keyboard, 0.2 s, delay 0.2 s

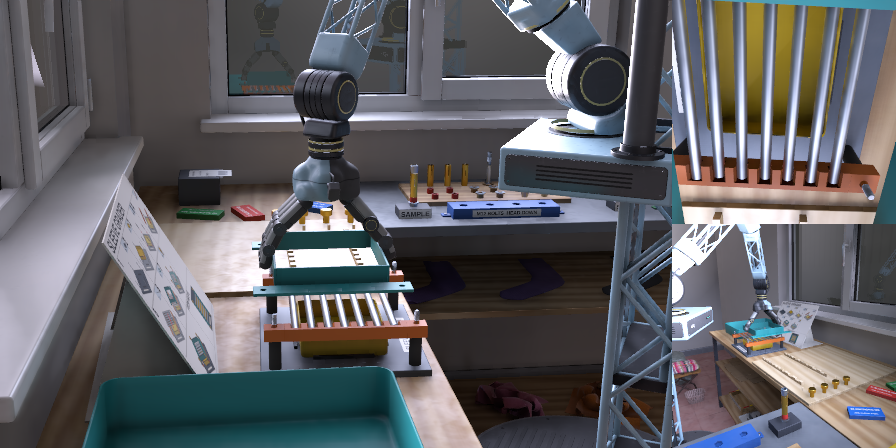R -14 486 1494, 0 100 0, -100 0 -9, 152, tips 0 -108 165, 30 105 168, 0 105 168, -30 106 168. Base. Camera 627, 0 28 96, 100 0 0

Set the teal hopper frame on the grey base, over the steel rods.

> d4 f8 s9
